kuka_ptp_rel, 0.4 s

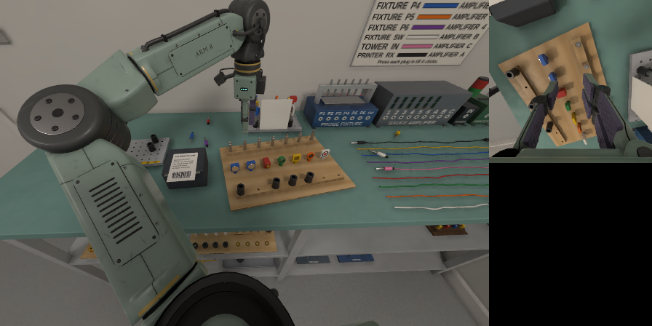R joints -35 116 74 92 -117 -104 51, 689 -143 158, 1 0 -100, 91 -42 0, 38. Torso joints 569. Base. Camera 235 -20 452, 69 -18 -70, -25 -97 0

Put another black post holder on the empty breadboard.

PTP_REL {A1 5.69, A2 -1.01, A3 -0.94, A4 9.84, A5 -0.78, A6 3.63, A7 -23.78}
